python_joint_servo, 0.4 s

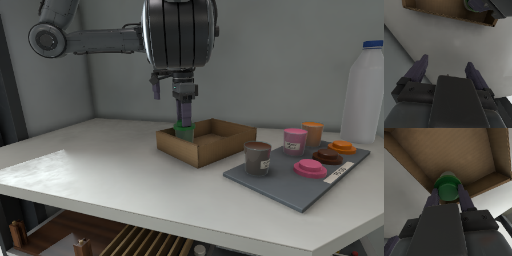R joints -2 5 -63 99 12 -94 65, 221 66 96, 0 0 -100, -24 -97 0, 48. L joints -31 9 -11 130 14 -98 -82, 248 223 162, 0 0 -100, -99 -13 0, 94. Torso joints 756. Base. Camera -125 -553 265, 50 82 -27, 85 -52 -3
right.servo_j([-0.035, 0.086, -1.093, 1.726, 0.209, -1.634, 1.134])
right.gripper.move(0.048)
left.servo_j([-0.537, 0.160, -0.194, 2.274, 0.245, -1.718, -1.437])
left.gripper.move(0.094)
torso.move(0.756)
base.move(0.000, 0.000, 0.000)

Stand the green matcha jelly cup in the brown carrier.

right.servo_j([-0.039, 0.081, -1.088, 1.699, 0.204, -1.609, 1.124])
right.gripper.move(0.063)
left.servo_j([-0.538, 0.160, -0.194, 2.274, 0.245, -1.717, -1.438])
